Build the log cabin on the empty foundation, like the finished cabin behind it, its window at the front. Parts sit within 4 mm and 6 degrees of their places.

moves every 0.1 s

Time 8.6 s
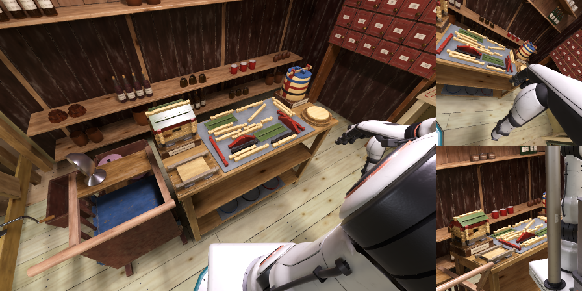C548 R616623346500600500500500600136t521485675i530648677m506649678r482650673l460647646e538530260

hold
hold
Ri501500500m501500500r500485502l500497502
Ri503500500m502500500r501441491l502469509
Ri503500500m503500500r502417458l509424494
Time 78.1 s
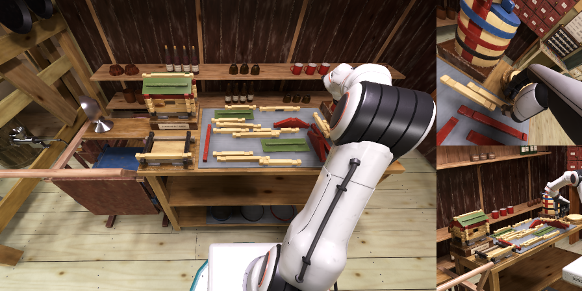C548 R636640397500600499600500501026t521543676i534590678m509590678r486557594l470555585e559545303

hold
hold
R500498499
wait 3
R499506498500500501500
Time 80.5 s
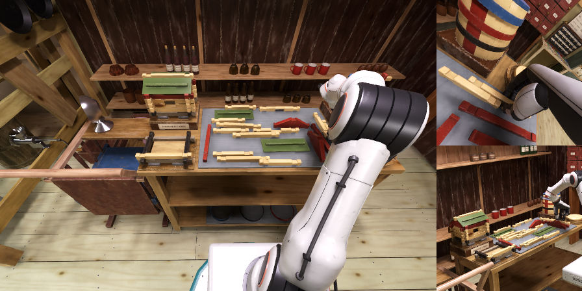C548 R636649397499600499600501501014t521548677i534582678m509583678r486557592l470556583e561546306

Rt502519494i498491497m500493497r500500496l501501496
Rt502519494i498490497m499492497r500500496l501501496
Rm499491496r500500496
Ri498489496r500501496l500501497
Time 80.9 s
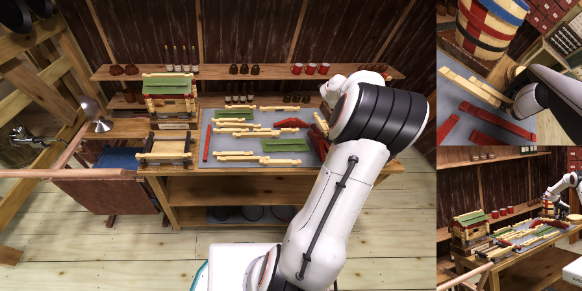C548 R636649397499600499600501501013t521549676i534582678m509583678r486557587l470557578e561546306

Rr500501496l500501497
hold
Rr499501496l500501497
hold
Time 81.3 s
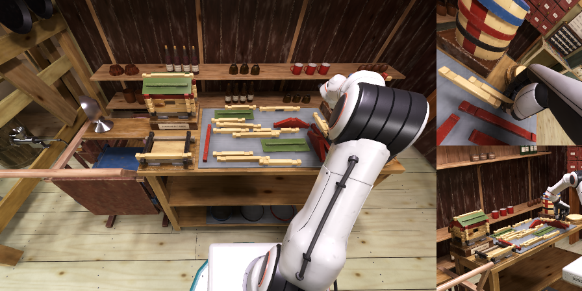C548 R636649397499600499600501501013t521549676i533582678m509583677r486558582l470558575e561546306

R500497499r499501497l500501497
R500488499
R498476498r500502498
R491463498
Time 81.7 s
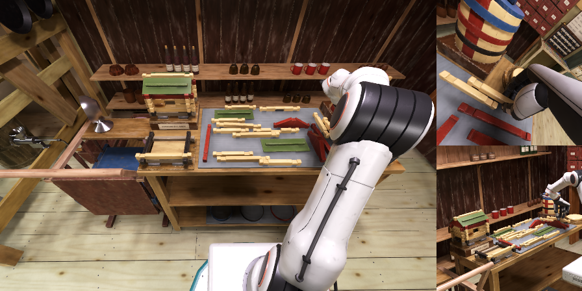C548 R636643396499600499600501501013t521549676i533582678m509583677r486560580l469559572e560545304

R482459497
R467464495500498500500
R453475493500495500500
R447487492500493501500
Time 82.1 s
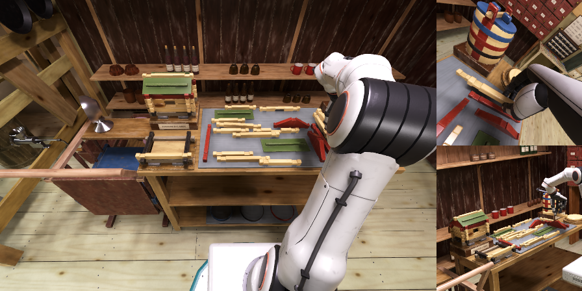C548 R620629394500600500600500506013t521549676i533582678m509583677r486560580l469559572e552539296

R445494492500492501500
R443498492499489501500
R444500493499487501500
R444501493500485501500
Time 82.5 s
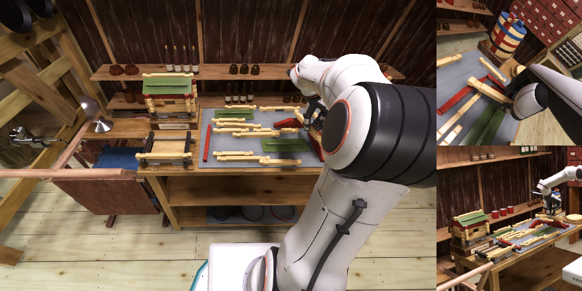C548 R596629392500600500597500523013t521549676i533582678m509583677r486560580l469559572e544534285

R443501493500484501500
R444500494500483501500
R445501495500483501500
R444501495500483502500
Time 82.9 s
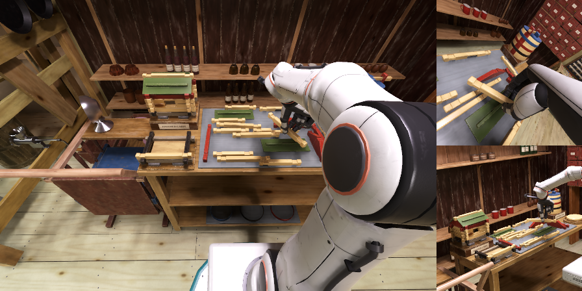C548 R575629390501600500590499544013t521549676i533582678m509583677r486560580l469559572e539531274

R444501496500482502500
R444500497500482501500
R444501497500483501500
R443501498499482502500
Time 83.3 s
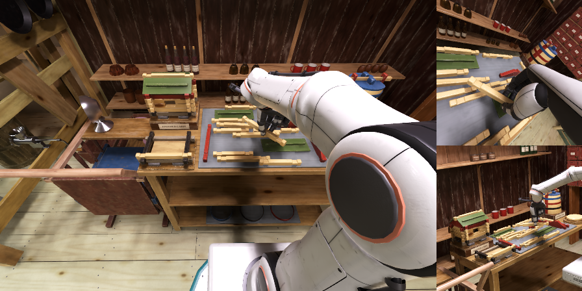C548 R551630389501600500576499565013t521549676i533582678m509583677r486560580l469559572e537530266

R443501499499482502500
R443501500500482502500
R445501500500483502500
R444501501500482502500
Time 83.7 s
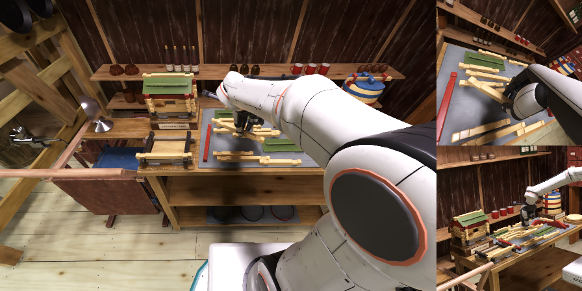C548 R524630389501600500554500584013t521549676i533582678m509583677r486560580l469559572e537530265

R443501501500482502500
R443501502500482501500
R443501503500482501500
R443501504500483502500
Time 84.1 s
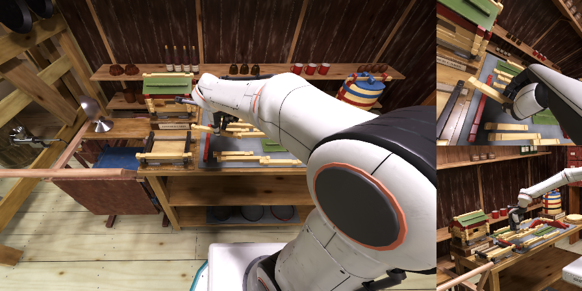C548 R499631390501600499530500596013t521549676i533582678m509583677r486560580l469559572e534531269

R445500504500484502500
R443500504501486502500
R443501505501488502500
R445501505500490502500
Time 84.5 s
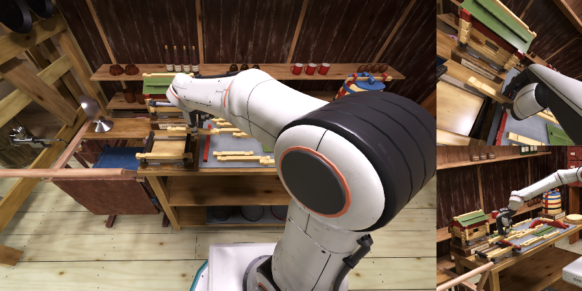C548 R475631393501600500510500599012t521549676i533582678m509583677r486560580l469559572e529532276

R445501505500492502500
R449502505500494501500
R454503504500496501500
R467507503
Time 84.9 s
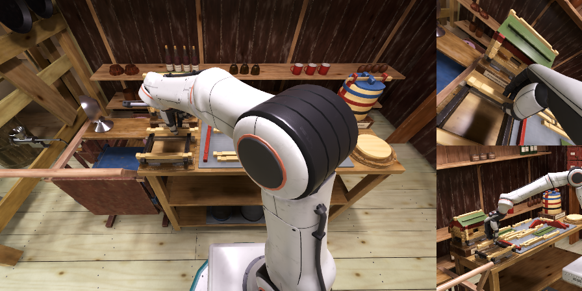C548 R454632395501600499503501600012t521549676i533582678m509583677r486560580l469559572e520536284

R480510502
R492507501501500502500
hold
hold
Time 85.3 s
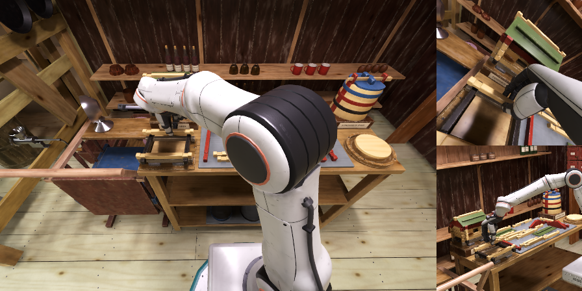C548 R450635396500600500503500600012t521549676i533582678m509583677r486560580l469559572e516537287

R501499499
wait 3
R502499499
hold
hold
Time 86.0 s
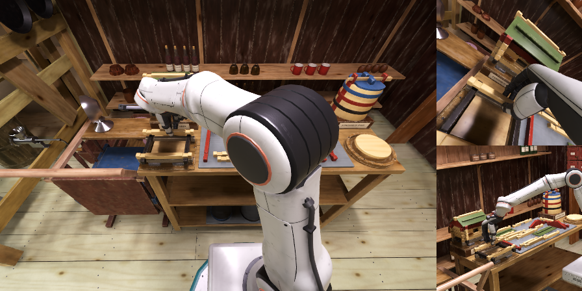C548 R450635395500600500503500600012t521549676i533582678m509583677r486560580l469559572e517537286

hold
R501501500500499500500
R501504501
R501506501
R501507500
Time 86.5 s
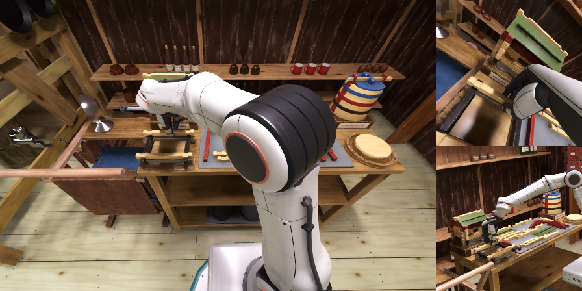C548 R450637396500600500502500600012t521549676i533582678m509583677r486560580l469559572e516537287

R501508499
R501507499
R501503499
hold
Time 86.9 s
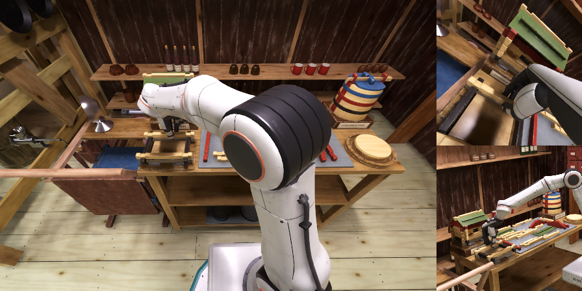C548 R450640396500600500502500600012t521549676i533582678m509583677r486560580l469559572e516538288

hold
R501499499499500500500t502514496i499493498m500494498
Rt501505499i500498499m500498499
Rt500499500i500501500m500501500
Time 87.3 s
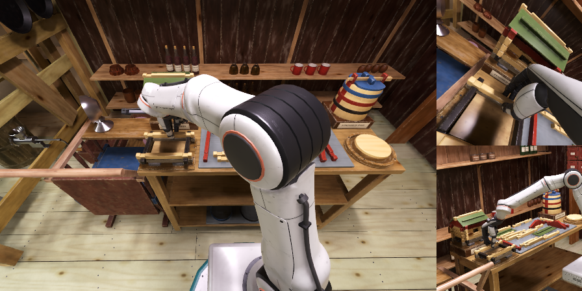C548 R450640396500600499502501600013t521548677i534583678m509583678r486560580l469559572e516538288

Rt500499500i500501500m500501500
Rt500498500i500502500m500502500
Rt500498500i500502500m500502500
Rt500495500i500507500m500505500r500499502l500499502
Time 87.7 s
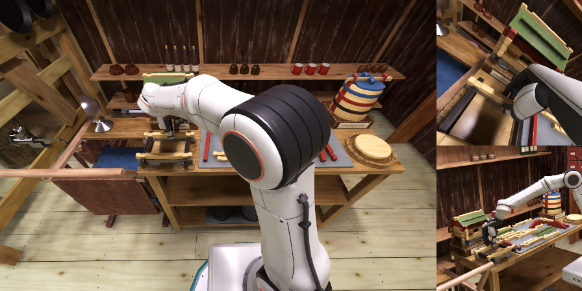C548 R450640396500600499502501600019t521545677i534585678m509586678r486560580l469559572e516538288

Rt500496500i500506500r500496504
Ri500504500r500498508l501497507
R501496500t501501500i499500500r500499506l501498505
R501486499i500499500r500500504
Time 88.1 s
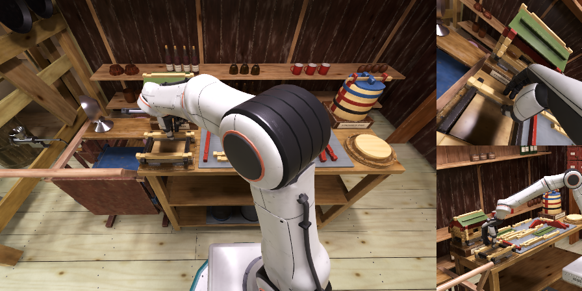C548 R450639396500600499502501600026t521543677i533590678m509590678r486557587l469556579e516538288

R505477498r500500503l501498504
R519474494r500500503
R535479490r500500503l501499503
R546489487r500500503l500500502
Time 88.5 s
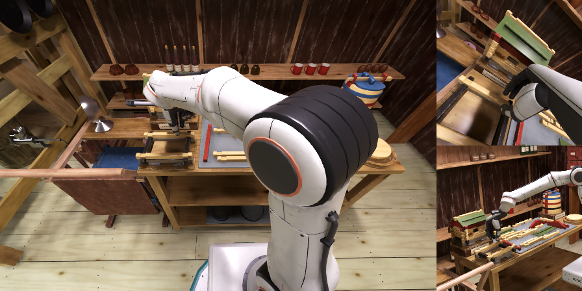C548 R461630393499600499502501600025t522543677i534590678m509590678r486557591l470554582e522534282

R551498486r500500503l500501502
R554502485
R554503485
R554503485
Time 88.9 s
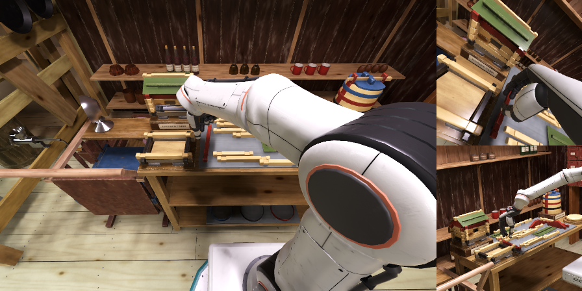C548 R480631387499600499501501600025t522543677i534590678m509590678r486557593l470555584e533531270

R554503485500500499500
R554503485
R553503485
R554503485
